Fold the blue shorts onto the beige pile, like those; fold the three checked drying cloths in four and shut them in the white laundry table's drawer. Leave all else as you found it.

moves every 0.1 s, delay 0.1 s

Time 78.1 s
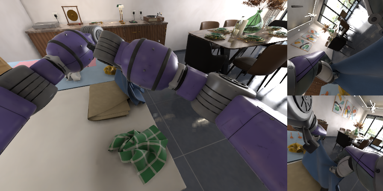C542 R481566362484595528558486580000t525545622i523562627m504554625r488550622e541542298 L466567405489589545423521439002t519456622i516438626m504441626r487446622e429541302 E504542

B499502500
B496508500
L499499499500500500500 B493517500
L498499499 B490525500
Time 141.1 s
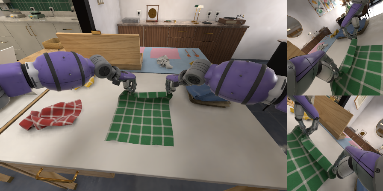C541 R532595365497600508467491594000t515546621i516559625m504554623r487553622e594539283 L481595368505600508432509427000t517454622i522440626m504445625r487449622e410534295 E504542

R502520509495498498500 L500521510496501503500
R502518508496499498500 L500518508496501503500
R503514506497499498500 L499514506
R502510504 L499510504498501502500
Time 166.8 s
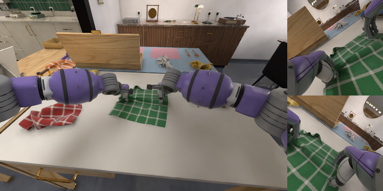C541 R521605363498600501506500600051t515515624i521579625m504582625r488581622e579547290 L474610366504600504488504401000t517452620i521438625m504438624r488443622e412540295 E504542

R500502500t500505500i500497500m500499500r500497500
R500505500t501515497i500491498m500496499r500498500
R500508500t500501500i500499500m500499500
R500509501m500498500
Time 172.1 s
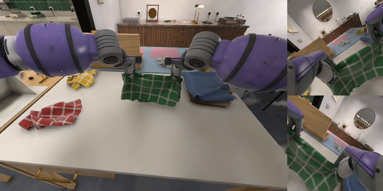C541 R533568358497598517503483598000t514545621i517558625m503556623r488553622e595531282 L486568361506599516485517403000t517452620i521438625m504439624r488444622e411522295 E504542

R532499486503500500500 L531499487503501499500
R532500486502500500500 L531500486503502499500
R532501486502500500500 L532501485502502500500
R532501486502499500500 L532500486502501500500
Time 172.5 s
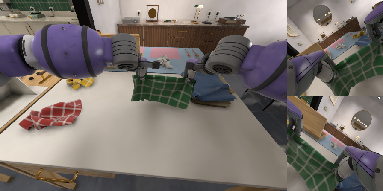C542 R546568352497598521503479598000t514546621i517558625m503556623r488553622e605532272 L499568355507598520483521404000t517452620i521438625m504439624r488444622e418521299 E504542

R532501486 L532501486502501500500e525499509
R532500486501500500500 L532500486502501500500e525498508
R531500486501500500500 L532500486502501499500m500509497e525497507
R532500486501500500500 L531500486
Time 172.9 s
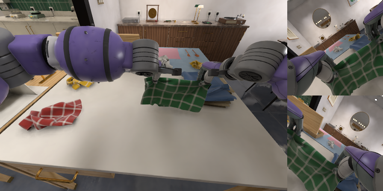C542 R561568346497597524502476597000t514546621i517558625m503556623r488553622e616532256 L514568349508597523482524405000t517452620i521438625m504439624r488444622e431521303 E504542

R531500486501499500500 L531500486501501500500
R532500486501500500500 L532500486501501500500m501510496
R532500486501500500500 L532500486i498523491
R532500486 L532500486501501500500e531497502
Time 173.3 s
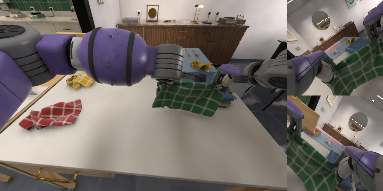C542 R573568341497597525502475597000t514546621i517558625m503556623r488553622e620532247 L526568344509597524481525405000t517452620i521438625m504439625r488444622e439521305 E504542

R531500486 L531500486
R528500488 L528500488
R524502490 L524502489t504477487r500501500
R518500493 L518500493
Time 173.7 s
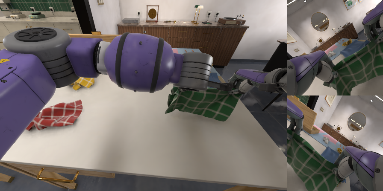C541 R585569336497597526502474597000t514546621i517558625m503556623r488553622e623531235 L538569339508597524480526405000t516452620i516438625m504441624r488444622e452522306 E504542

R513499494 L512500495i503524491
R507499497 L506500497
R503500499501500500500
Lt504476486i504524490
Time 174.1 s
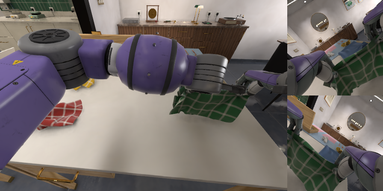C541 R590569334497597526502474597000t514546621i517558625m503556623r488553622e624531230 L543569337508597525480526405000t516452620i516438626m504441624r488445622e458523305 E504542

hold
Lm500508496
hold
hold
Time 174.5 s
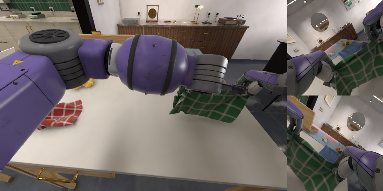C542 R590569334497596526502474596000t514546621i517558625m503556623r488553622e624531229 L543569337509597525480526405000t517452620i517438626m504441624r488445622e458523305 E504542

hold
Lm501507497
hold
hold
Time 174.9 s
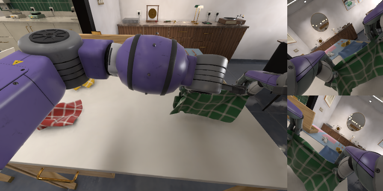C542 R590569334497596526502474596000t514546621i517558625m503556623r488553622e624531230 L543569337509597525480526405000t517452620i517438626m504443624r488445622e458523305 E504542

hold
hold
hold
hold
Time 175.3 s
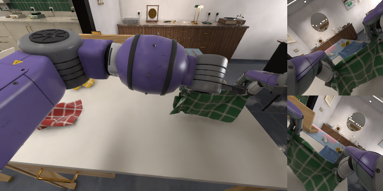C542 R590569334497596526502474596000t514545621i517558625m503556623r488553622e624531230 L543569337509597525480526405000t517452620i517438626m504443624r488445622e458523305 E504542

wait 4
R500502498e500506499 L500502499
R500506497 L500505497501500500500
R500510495 L500509494
R500511493501500500500 L500511493502500499500
R499515490502500500500 L499516491
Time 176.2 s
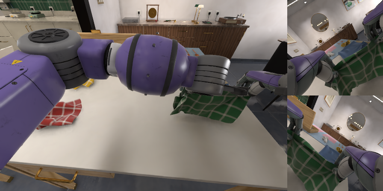C542 R590569332497596527502474596000t514546621i517558625m503556623r488553622e624531228 L543569335509596526480527406000t517452620i517438626m504443624r488445622e458523305 E504542

R499517489 L499517489501500500500
R499517488502500500500 L499517488502500500500
R499518487 L499518487
R499517486502500500500 L499517487502500499500e502507500
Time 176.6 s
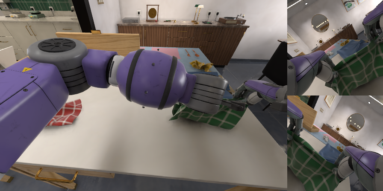C542 R589576328497596529502471596000t514546621i517558625m503556623r488553622e624531223 L542576331509596528480529406000t517452620i517438626m504443624r488445622e458527305 E504542

R499516486502500500500 L499516486502500499500
R499515485502500500500 L498515485502500500500
R499515485502499501500 L499515485502500500500
R499515484502500501500 L499515484
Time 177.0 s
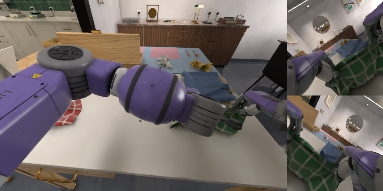C541 R589583322497595532502468595000t514546621i517558625m503556623r488553622e624530218 L542583326510595530480532407000t517452620i517438626m504443624r488445622e460531305 E504542

R499515484502500500500 L499515484502500500500
R499514484502500500500 L499514484
R499514484502500500500 L499514484502500500500e508507498
R499514484502500500500 L499513484502500499500e508508498
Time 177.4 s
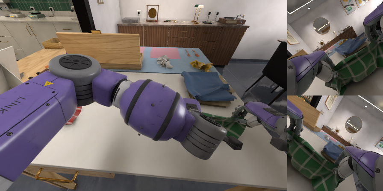C542 R588589316497594535501465594000t514546621i517558625m503556623r488553622e624529213 L541589319510594533480534408000t517452620i517438626m504443624r488445622e462535305 E504542

R499514483 L499513483502500499500e506516497
R499514483501500500500 L499514483502500500500e502525497
R499513483502500500500 L499513483502500500500e502529495
R499514483502500500500 L499514483e502530494
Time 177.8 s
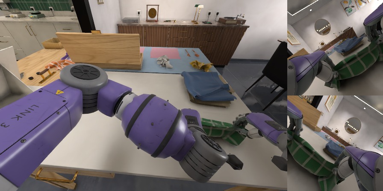C541 R588595309497593537501463593000t514545621i517558625m503556623r488553622e623529209 L541594312511593536481537409000t517452620i517438626m504443624r488445622e464541304 E504542

R499513483502500500500 L499513483502500500500e502529492
R499513483 L499513483502500500500e502529491
R499513483501500500500 L499513483e502528490
R499513483502500500500 L499513483501500499500e501528489
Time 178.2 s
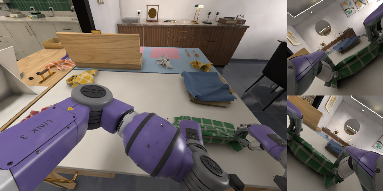C541 R588601301497592539501461592000t514545621i517558625m503556623r488553622e623529204 L541600304511592538481540410000t517452620i517438626m504443624r488445622e465557300 E504542

R499512483e497505488 L499512483502500499500e501527488
R499511484501500500500 L498511484e501526488
R499509487 L499510487501500500500e500524488
R500507490501500500500 L499507490501500500500e499519490
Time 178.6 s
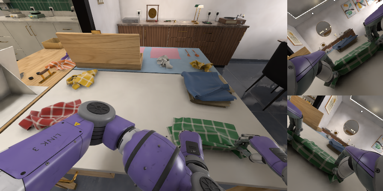C541 R587605295497591542502459591000t514545621i517558625m503556623r488553622e622530200 L540605298512591540481541411000t517452620i517438626m504443624r488445622e465565296 E504542

R499505493 L499505493e500513492
hold
R500501498
hold
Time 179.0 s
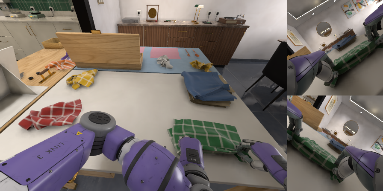C541 R587607292497590543502458591000t514545621i517558625m503556623r488553622e621531198 L540607295512591541481542411000t517452620i517438626m504443624r488445622e465570293 E504542

R500501500
hold
hold
Le499504498
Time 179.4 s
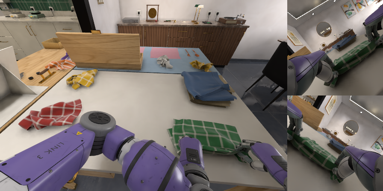C542 R587607292497591542502458591000t514545621i517558625m503556623r488553622e621531198 L540607295512591540481542411000t517452620i517438626m504443624r488445622e465570293 E504542

Rt505523488i503480492 Lt502479489i502523491m501506497
Rt504517493i503484495m501496499 Lt501485493i503519493m501504498e497508495
R500500499t503514494i502485495 L500500499t501487495i503517494m500503499
Rt501508497i499489496m501499500r500502500 Lt500493497i502514495m500502499r500499500e497509494
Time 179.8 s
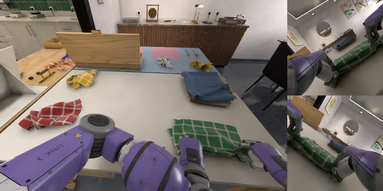C542 R587607292497591542502458591000t516546621i521558625m504555623r488553622e621531198 L540607295512591540481542411000t518452620i519438626m504442624r488445622e464572292 E504542

R500500498t499497501i499496499m500502501r500505500 L500500498t497506502i500507498m500499501r500496500
R500500498t499487503i500503500m500507502r500508500 L500500498t496515503i500501499m500495501r500493500
R500500498t499488503i500502500m500505502r500505500 L500500498t496516504m500496502r500495500
R500500497t499484502i500507500m500508501r500507500 L500500497t498517502i500495500m500493501r500494500
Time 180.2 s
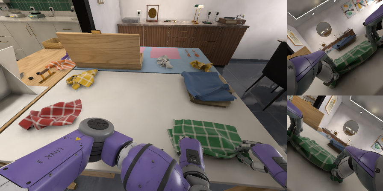C542 R587607291497591542502458591005t515539623i521558625m504559625r488559622e621530197 L540607295512591540481542411005t516461623i521441625m504440625r488440622e464574290 E504542

R500499497t500495501i500502500m500502500r500502500 L500500496t500507501i500497500m500498500r500498500
R500499496t500493500i500506500m500506500r500507500 L499500496t500506500i500494500m500495500r500494500e500507495
R500500496t500499500i500502500m500501500r500502500 L499499496t500501500i500498500m500498500r500497500e498509493
R500500496t500495500i500507500m500506500r500507500 L499499496t500505500i500494500m500494500r500494500e498509493
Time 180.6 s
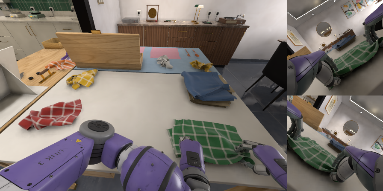C542 R587607290497591542501458591021t515529625i521564625m504565626r488565622e620530196 L539607293512591540481542411022t515472624i521435625m504435625r488435622e464576290 E504542

R500498495t500499500i500502500m500501500r500502500 L499498495t500502500i500498500m500498500r500498500e499508494
R500496493499499500500t500494500i500506500m500506500r500506500 L498496493t500506500i500494500m500494500r500494500e500508494
R501493491t500498500i500501500m500501500r500501500 L498493491499501500500t500502500i500498500m500498500r500498500e500508494
R501489489498498500500t500493500i500506500m500507500r500506500 L498490490498502500500t500506500i500494500m500494500r500494500e498512490
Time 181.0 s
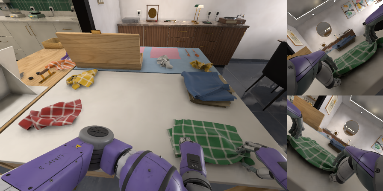C542 R587605287497591542501458591031t515524624i521570625m504570626r488571622e619528192 L539605290512591540481542411032t515477624i521429625m504429625r488429622e463580286 E504542

R502487489497498500500t500499500i500501500m500502500r500501500 L496487490497502501500t500502500i500498500m500498500r500498500e495520482
R506484494495497500500t500494500i500506500m500507500r500506500 L493483495496503501500t500506500i500494500m500494500r500494500e491518483
R508482500494496500500 L490482503494505502500e487511492
R511482506494496499500 L486483512493506503500i500497500r500497500e482501502
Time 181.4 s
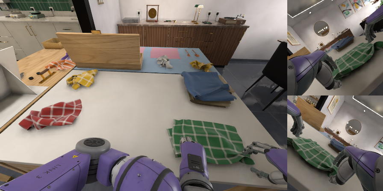C541 R589600284496593537498463593039t515520625i521574625m504574626r488574622e617523188 L537600288513593535477537410040t515481624i521425625m504425625r488425622e461586281 E504542

R512484510494496498500t500499500i500501500m500500499 L483484517494506503500i500499500r500499500e478494509
R513485513495496498500t500497500i500502500m500502500r500503499 L482485520495507503500t500502500i500498500m500498500r500498500
R512487514495495499500i500502500m500502500 L481487521495507503500
R512488513496496499500r500502500 L481489521495507503500
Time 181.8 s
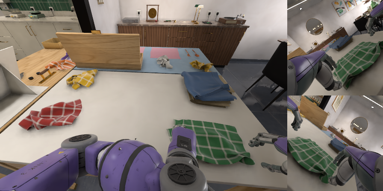C542 R594593288495596528490472595047t515516624i521577625m504578625r488579621e617509195 L529593295511596524465527410047t514484624i521422625m504422625r488422622e450583285 E504542

R512490512496496498500 L482490521495506503500
R513490512497496498500 L481490522496506503500
R512492512497496499500t501498500i500502500m500502500r500501500 L481492522497506502500t501502500i500498500m500499500r500498500
R511493511497496499500 L481494522497506502500e470486506
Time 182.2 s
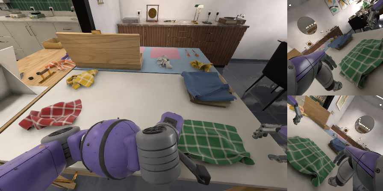C542 R598590292496597523485477596048t514515624i521578625m504579625r488579622e617503201 L522589303509598518458520412048t514485624i521422625m504421625r488421622e442580287 E504542

R510494510498496499500m500501500 L480494523498506502500i500499500m500499500
R510495509499496499500 L479495523498505501500t500501500m500499500
R510496508499496500500 L480496522499505500500
R510497507499496500500 L480497522499505500500
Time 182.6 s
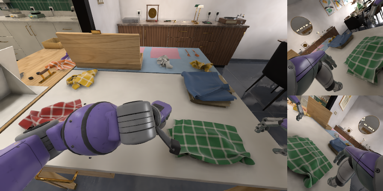C542 R603587296496598520479480596051t515514624i521580625m504580625r488580622e616498207 L514587312508599514450517415051t515486624i521420625m504420625r488419622e430575289 E504542

R510497506499496500500 L480497522499504500500
R509498506499496499500 L480497523499504500500
R509498506499496499500 L480498522499504501500
R508498506499496500500 L480498523500504501500
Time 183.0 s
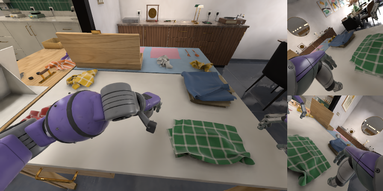C541 R606586299495598518473481594051t515514624i521580625m504580625r488580622e617497210 L506586321509599513444515418051t515486624i521420625m504420625r488419622e419571287 E504542

R508498505499497500500t500498500i500502500m500502500r500502500 L481498523500504500500t500502500i500498500m500498500r500499500
R508499504500497500500 L481499522500503500500
R507499504500497500500 L481499522499502500500
R506499503500497500500 L483499520500502500500r500499500
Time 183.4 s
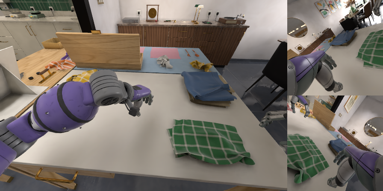C542 R610585301494598517468482593055t515512625i521581625m504582625r488582622e617498213 L497585331509599511440514421055t515488624i521418625m504418625r488419622e410566284 E504542

R505500503500497500500 L486499517500502500500
R503500502 L489500513
R503500501500499500500 L492500510500501500500
hold
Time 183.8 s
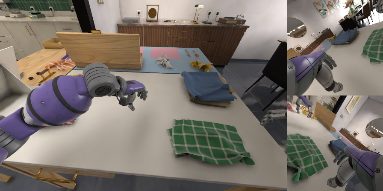C542 R612585302493598517465482592055t515512624i521581625m504582625r488582622e618499214 L492585337509599511438514423055t515488624i521418625m504418625r488418622e408564284 E504542

hold
L500500500
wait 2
B499498500
B499493500
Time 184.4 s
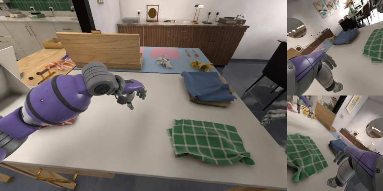C542 R612585302493598517465482592055t515512624i521581625m504582625r488582622e618499214 L491585338509599511438514423055t515488624i521418625m504418625r488418622e407564283 E504542

B499487500
B499483500
B498478500
B497474501
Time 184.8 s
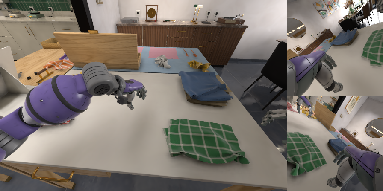C542 R612585302493598517465482592055t515512624i521581625m504582625r488582622e617499214 L491585338509599511438514423055t515488624i521418625m504418625r488418622e406564283 E504542

B497470501
B497467500
B497464500
B497462501
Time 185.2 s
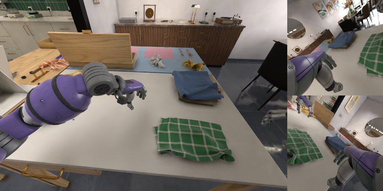C542 R612585302494598517465482592055t515512624i521581625m504582625r488582622e616499214 L491585338509599511438514423055t515488624i521418625m504418625r488418622e405564284 E504542

B497462501
L500500500 B496462500
B496462500
B496461501
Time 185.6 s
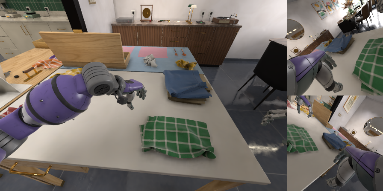C542 R612585302493598516465482592055t515512624i521581625m504582625r488582622e616499214 L491585338509599511438514423055t515488624i521418625m504418625r488418622e405564284 E504542

B497463501
B497466500
B497470500
B498473500
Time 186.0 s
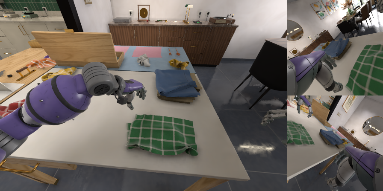C542 R612585302493598516465482592055t515512624i521581625m504582625r488582622e616499214 L491585338509599511438514423055t515488624i521418625m504418625r488418622e405564283 E504542

B498477501
B498481500
B499486500
B499491500
